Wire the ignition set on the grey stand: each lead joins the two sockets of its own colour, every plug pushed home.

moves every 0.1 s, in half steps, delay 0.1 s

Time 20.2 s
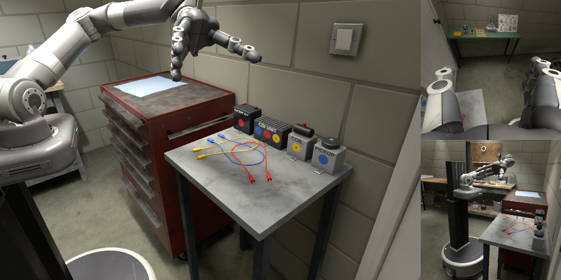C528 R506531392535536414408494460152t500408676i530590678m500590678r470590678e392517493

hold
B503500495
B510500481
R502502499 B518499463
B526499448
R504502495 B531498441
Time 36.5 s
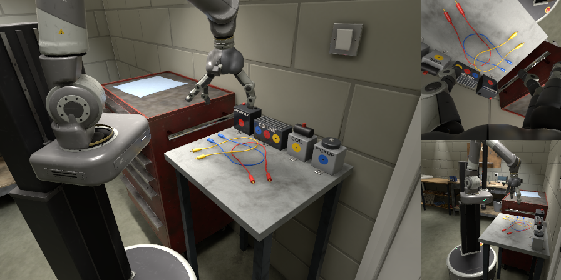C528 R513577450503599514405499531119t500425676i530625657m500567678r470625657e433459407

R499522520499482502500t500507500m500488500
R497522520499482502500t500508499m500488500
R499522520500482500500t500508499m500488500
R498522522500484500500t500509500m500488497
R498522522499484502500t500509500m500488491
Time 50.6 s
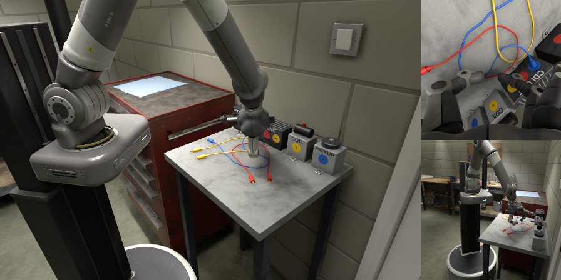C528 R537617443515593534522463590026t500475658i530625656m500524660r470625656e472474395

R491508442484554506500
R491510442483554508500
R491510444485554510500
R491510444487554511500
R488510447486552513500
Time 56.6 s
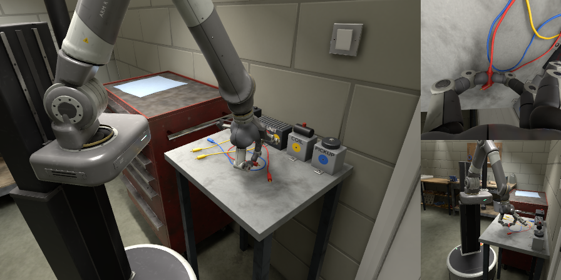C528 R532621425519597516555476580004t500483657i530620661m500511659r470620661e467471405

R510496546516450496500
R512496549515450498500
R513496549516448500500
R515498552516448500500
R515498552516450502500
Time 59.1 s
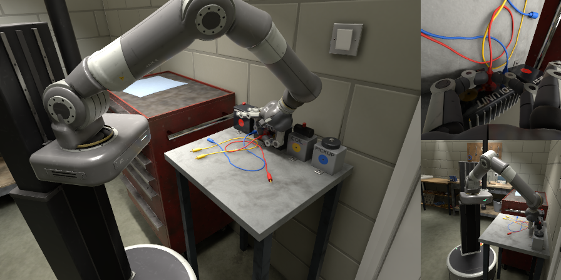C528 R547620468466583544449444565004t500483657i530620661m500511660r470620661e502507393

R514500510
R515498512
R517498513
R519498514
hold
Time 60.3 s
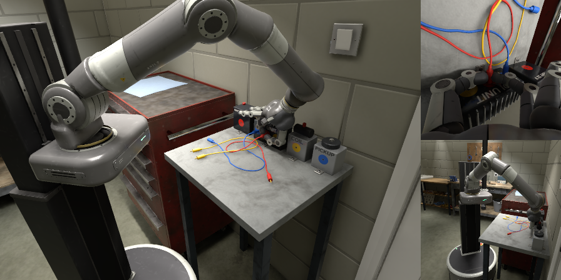C528 R549620469466583544450444566006t500482657i530618663m500512660r470618663e503508395

R494502498t500496500m500503500
R493500496t500495500m500504500
R494496492t500491501i500505496m500511500r500504496
R497482482t500495501i500505496m500509500r500504496
R495472472500502500500t500498501m500506500r500505496
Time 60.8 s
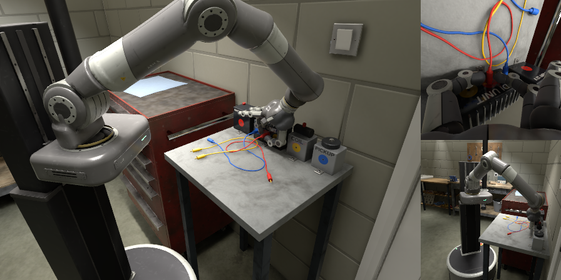C528 R548618467466583544450444566023t500475657i530621660m500521660r470619662e502506393

R492472467498508499500i500503497m500501500r500505496
R489480464497518497500
R489488458493534496500r500504496
R489490449489548493500i500501499
R490494445488556492500
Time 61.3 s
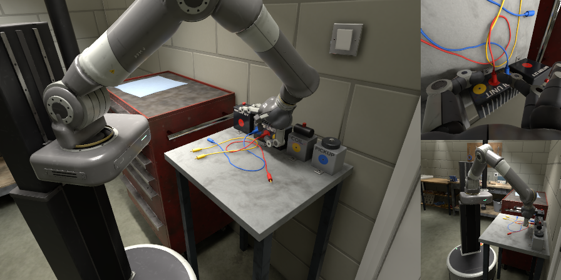C528 R546614458477585547463448577024t500475658i530624657m500522660r470623658e495497388

R491498448487556494500
R493502448486556496500
R495502449486556496500e449450528
R495504451484556498500e455456537
R496506453484556500500e462464541
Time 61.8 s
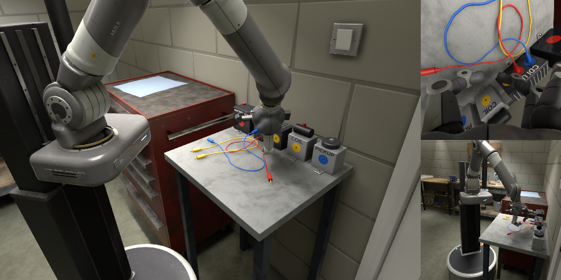C528 R545614443506591540508460591024t500475658i530624657m500522660r470625657e479480388

R498508454485556500500e468472547
R498508454485556502500
R499508456484554504500
R501510459486554506500
R501512459485556508500
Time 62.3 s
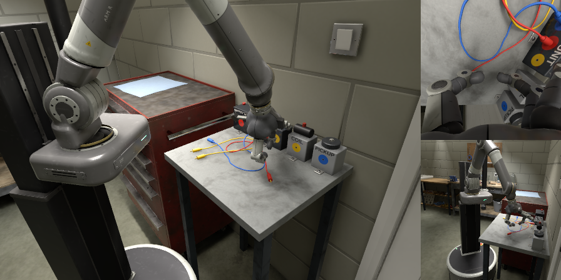C528 R545616430520596520555472578024t500475658i530624657m500522660r470625657e471473401

R502512461485556508500
R503512466487556509500
R503514466489556511500
R503516468490556514500
R502514476491554512500
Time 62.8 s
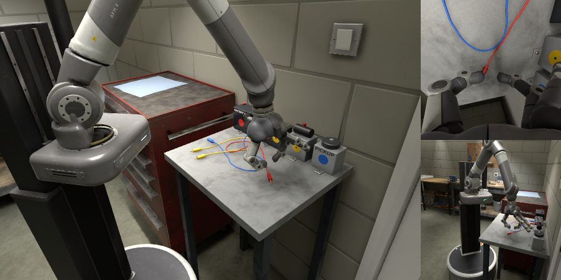C528 R545620419516599500591486540024t500475658i530624657m500522660r470625657e471475418

R502512486493544511500
R502510492496530507500
R501506496497516503500
hold
hold
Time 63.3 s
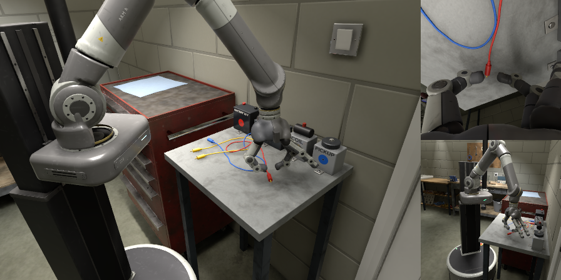C528 R546622416507599492599493510024t500475658i530624657m500522660r470625657e474480427

hold
R499512498
R497526497
R498534499
R500534500
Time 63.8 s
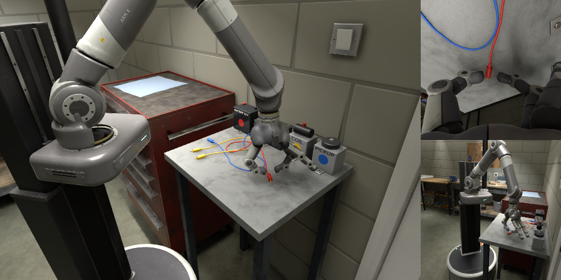C528 R545626415507599492599494511024t500475658i530624657m500522660r470625657e476481427

R501524498
R499514498
hold
hold
Rt500500501
hold
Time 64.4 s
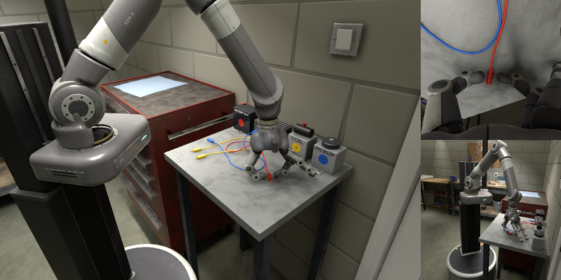C528 R545630415507599492599494511023t500476657i530624657m500522660r470625657e479484428

Rt500503501m500496500
R500504500500500500500t500504501m500495500
R502506501m500495500
Rt500503501m500495500
Rm500495500
Rt500502501m500495500
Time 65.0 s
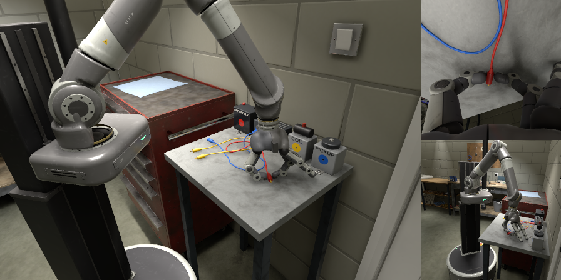C528 R545630415507599492599494511013t500480657i530624657m500516660r470625657e479484428

Rt500503501m500495500
R502504501t500501500m500495498r500499501
R502502501t500508495i500494505m500485490r500495505
R500498500t500515491i500493506m500475482r500493506
R500488500t500517490i500492506m500474481r500493506
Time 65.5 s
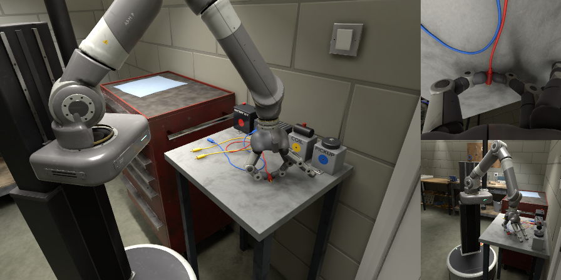C528 R545630415507599492599494511006t500481656i530620661m500511658r470621660e479484428

R499474502t500518490i500492506m500473482r500492506
R499468502t500518490i500492506r500492506
R500478500t500518490i500492505r500492506
R501492498i500492505r500492505
Ri500492505r500492505
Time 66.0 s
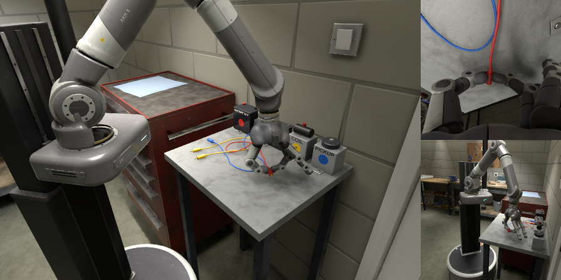C528 R545625415507599492599494511005t500483657i530609669m500511659r470610668e476481427

Ri500492505m500472481r500494504
Ri500508495r500509494
Ri500517488r500516489
Ri500517488
Ri500514489r500512490
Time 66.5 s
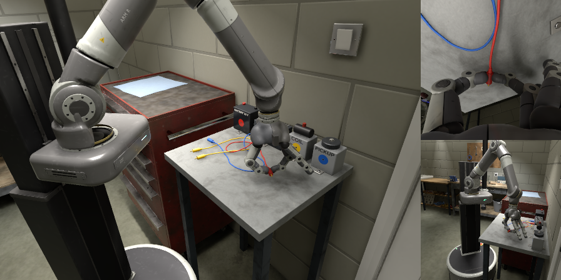C528 R545625415507599492599494511005t500483657i530615665m500511659r470616664e476481427

Ri500509493r500508493
hold
hold
hold
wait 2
R496490501500488500500
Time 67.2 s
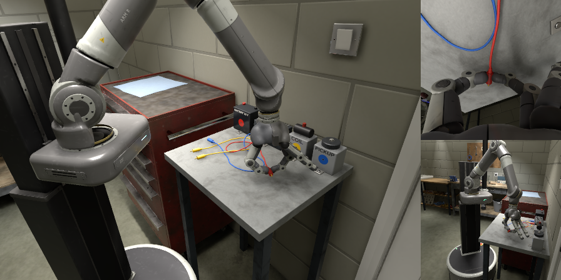C528 R545625415507599492599494511005t500483657i530625657m500511659r470626656e476481427

R492482506501476498500
R485476517503462497500
R477476531503452497500
R474478541501448496500e467474485
R474482549503446497500e470478488
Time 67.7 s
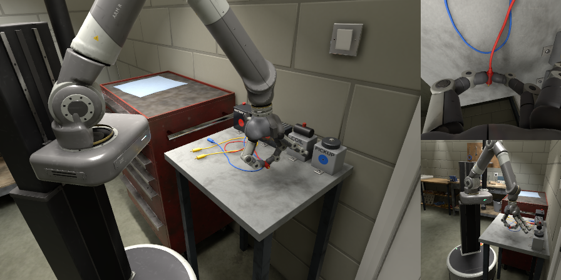C528 R541620420512599496590491542005t500483657i530625657m500511659r470626656e471476422

R474488557503446497500e475482485
R473490559503448497500e480484482
R472490565505448497500e486488484
R471492567504446499500
R473496569504446499500
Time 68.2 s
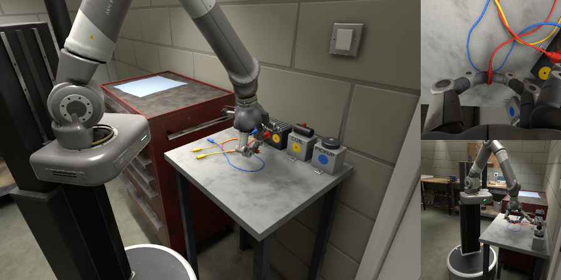C528 R534616437515599506558487581005t500483657i530625657m500511659r470626656e464471419

R473498569504448499500
R474498574506448500500
R473498576506446500500
R476500574506446502500
R477502577506448502500
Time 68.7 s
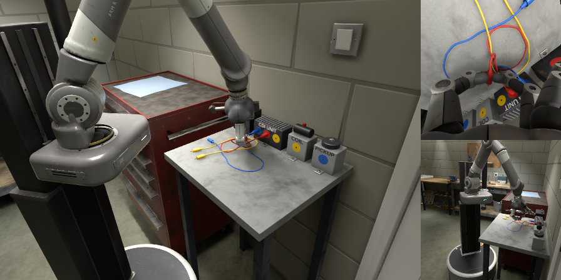C528 R526616457510598516510483598005t500483657i530625657m500511659r470625657e464471416

R480504582506446502500
R480506580506446502500r500501499
R483506578506448502500
R487508579505448504500
R492510581505448504500
